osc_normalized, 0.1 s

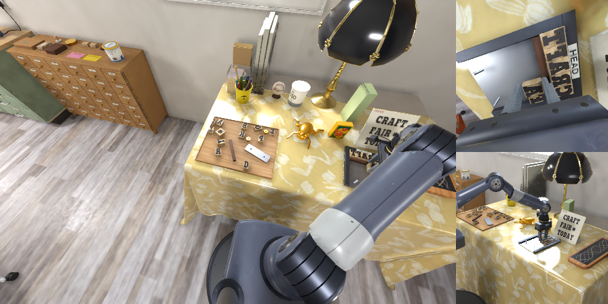R 568 -373 48, 0 1 -100, 99 -12 0, 41. Base. Camera 10 171 751, 54 15 -83, 26 -96 0

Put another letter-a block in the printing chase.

[0.005, -0.004, -0.018, 0.000, 0.000, 0.000, 0.36, 0.000, 0.000, 0.000]
